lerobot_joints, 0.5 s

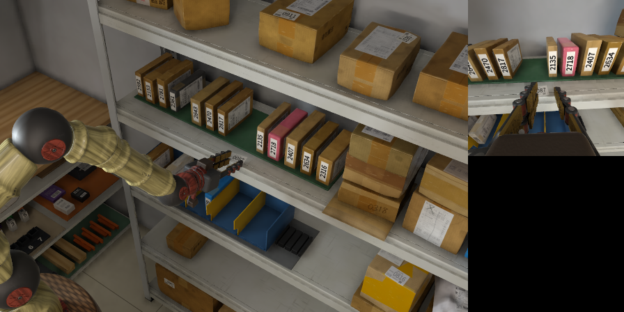R joints 16 -11 62 94 -25 -38 15, 705 -120 426, 94 0 -34, 0 -100 0, 34. Torso joints 396. Base. Camera -233 -797 1483, 61 43 -67, 58 -81 0
{"j1.pos": 16.3, "j2.pos": -10.7, "j3.pos": 61.9, "j4.pos": 94.3, "j5.pos": -25.3, "j6.pos": -37.9, "j7.pos": 15.2, "grip.pos": 26, "t1.pos": 395.9, "forward.pos": 0.0, "left.pos": 0.0, "turn_left.pos": 0.0}

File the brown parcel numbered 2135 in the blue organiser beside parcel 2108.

{"j1.pos": 16.1, "j2.pos": -3.7, "j3.pos": 56.0, "j4.pos": 86.2, "j5.pos": -28.9, "j6.pos": -31.6, "j7.pos": 20.2, "grip.pos": 26, "t1.pos": 395.8, "forward.pos": -0.1, "left.pos": 0.0, "turn_left.pos": 0.0}
